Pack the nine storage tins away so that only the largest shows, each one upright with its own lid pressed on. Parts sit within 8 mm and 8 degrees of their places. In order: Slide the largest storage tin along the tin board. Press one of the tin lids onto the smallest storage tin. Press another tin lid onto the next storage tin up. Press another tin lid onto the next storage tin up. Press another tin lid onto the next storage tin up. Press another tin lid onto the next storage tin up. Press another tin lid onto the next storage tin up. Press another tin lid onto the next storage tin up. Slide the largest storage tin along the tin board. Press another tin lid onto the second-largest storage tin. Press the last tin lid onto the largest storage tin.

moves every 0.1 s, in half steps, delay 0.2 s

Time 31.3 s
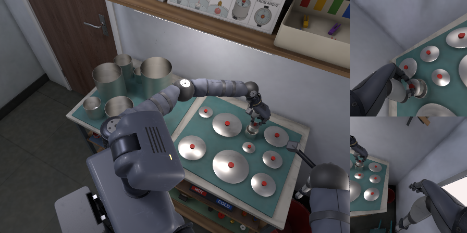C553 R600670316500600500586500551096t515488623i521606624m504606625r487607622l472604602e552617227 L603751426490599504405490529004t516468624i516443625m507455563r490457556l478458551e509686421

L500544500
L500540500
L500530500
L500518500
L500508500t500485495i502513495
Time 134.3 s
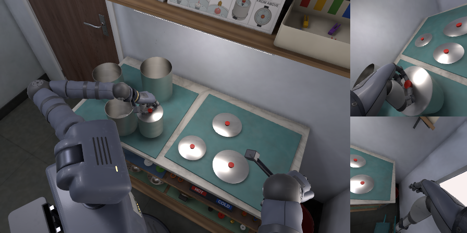C553 R575671310500600500585500552096t515488623i521606624m504606625r487607622l472604602e527616220 L470736432502600501414503449008t518469607i518438609m507455563r490457556l478458551e368681412

hold
L499496498
L499492498
L506476498500498500500
L514456498500494500500
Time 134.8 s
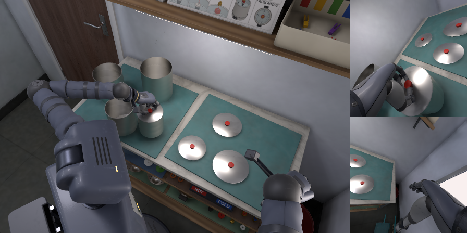C553 R575671310500600500585500552096t515488623i521606624m504606625r487607622l472604602e527616220 L470736432502600501414503449008t518470607i518438609m507455563r490457556l478458551e368681412

L520434498500492500500
L522414497500490500500
L516400499500488500500
L508394499500486500500
L492396502500484500500
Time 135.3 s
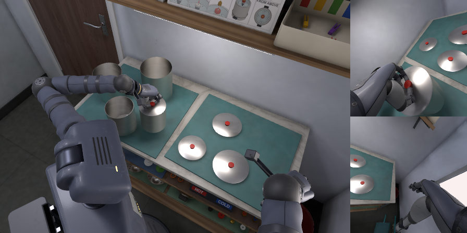C553 R575671310500600500585500552096t515488623i521606624m504606625r487607622l472604602e527616220 L475719432502600502418503442008t518469607i518438609m507455563r490457556l478458551e373680417

L477402505500482500500e513506508
L458416507498482501500
L444432509498482501500
L426452511501482502500
L414468513501484502500
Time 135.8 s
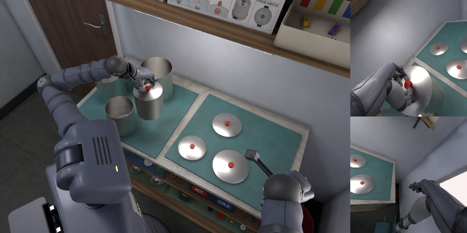C553 R575671310500600500585500552096t515488623i521606624m504606625r487607622l472604602e527616220 L467696434502600501429503430008t518469607i518438609m507455563r490457556l478458551e374681418

L404488514500484500500
L400504515500484500500
L406518513501486502500e446546429
L415522510501488502500e455544430
L433522509498490501500e467536441
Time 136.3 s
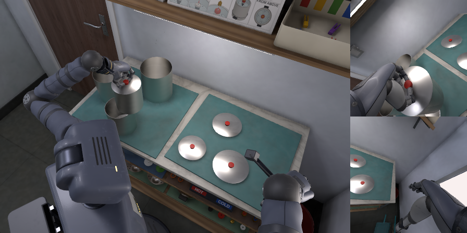C553 R575671310500600500585500552096t515488623i521606624m504606625r487607622l472604602e527616220 L442695438502600502440503420008t518469607i518438609m507455563r490457556l478458551e361691402

L454516506498494501500e481524460
L478506503501496502500
L494498500
Lt502481490i504520486
hold
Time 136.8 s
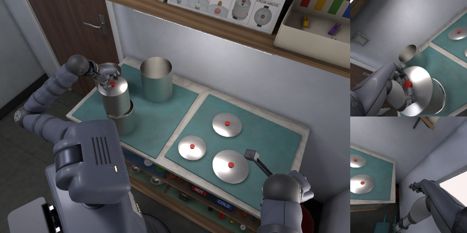C553 R575670310500600500585500552096t515488623i521606624m504606625r487607622l472604602e527616220 L431699439501600502445502417008t518469607i518438609m507455563r490457556l478458551e356696392

hold
hold
hold
hold
hold
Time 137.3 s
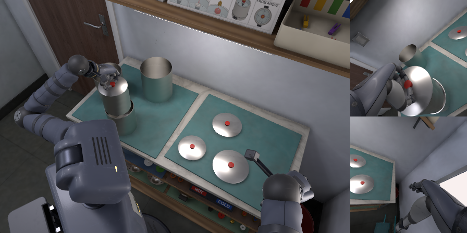C553 R575671310500600500585500552096t515488623i521606624m504606625r487607622l472604602e527616220 L431699439501600502445502417008t518470607i518438609m507455563r490457556l478458551e356696392

hold
hold
hold
hold
hold
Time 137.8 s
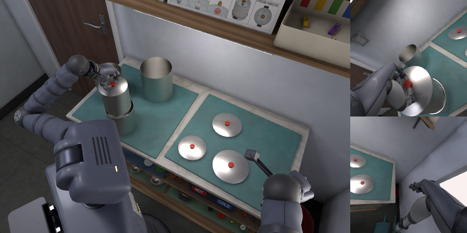C553 R575671310500600500585500552096t515488623i521606624m504606625r487607622l472604602e527616220 L431699439501600502445502417008t518470607i518438609m507455563r490457556l478458551e356696392

hold
hold
L500498500501500497500
L501502504503500497500
L501506502
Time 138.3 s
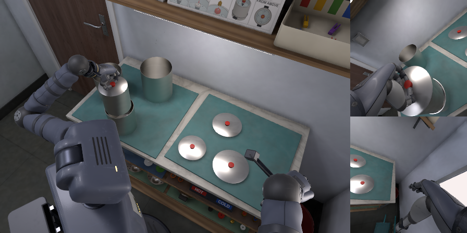C553 R575671310500600500585500552096t515488623i521606624m504606625r487607622l472604602e527616220 L431699440502600502445503417008t518470607i518438609m507455563r490457556l478458551e355697392

L500512500
L499524498
L499536498
L501550497e488518468
L499560498e491522465
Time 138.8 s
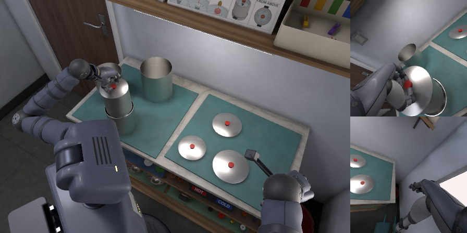C553 R575671310500600500585500552096t515488623i521606624m504606625r487607622l472604602e527616220 L431706440502600503445504417008t518470607i518438609m507455563r490457556l478458551e354698388

L499566498t501481490e490522463
L501566497e492518467
L501566497e492518467
L499564498e492512469
L499562498e496512474
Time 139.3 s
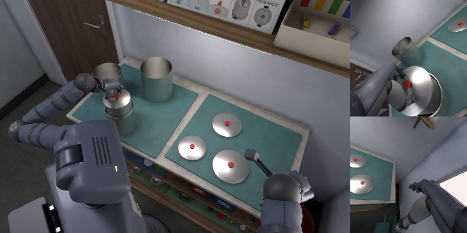C553 R575671310500600500585500552096t515488623i521606624m504606625r487607622l472604602e527616220 L431725440502600503445504417008t517470607i518438609m507455563r490457556l478458551e352704378

L499556498e491498480
L501544497e491480490
L499534496e488468495
L501518497e489472499
L501510497t500486493i503516491e494478502
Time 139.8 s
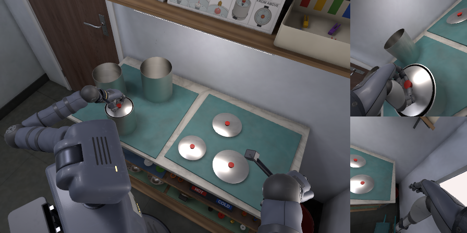C553 R575671310500600500585500552096t515488623i521606624m504606625r487607622l472604602e527616220 L431740440502600503445504417008t517470607i518438609m507455563r490457556l478458551e350701374

L499504498t500495498i501506497e497482503
L499502498t500501500i499500500e495480504
Lt500503500i497498500
L498502501t500504501i498498500
Lt500505500i499497500
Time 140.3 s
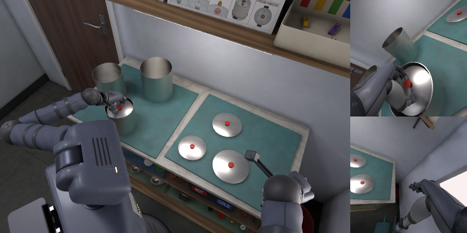C553 R575671309500600500585500552096t515488623i521606624m504606625r487607622l472604602e527616220 L432741440502600504444505417010t517471607i518436609m507455563r490457556l478458551e348696375

Lt500509501i499491499m500501505r500502503l501502502
Lt500509501i499490499m500502507r500503504l500501503
Lt499508500m500502507r500502507l501502506
R500500500 Li500499499m500500506l500501505
Li500502500m500500505r500501503l500501502
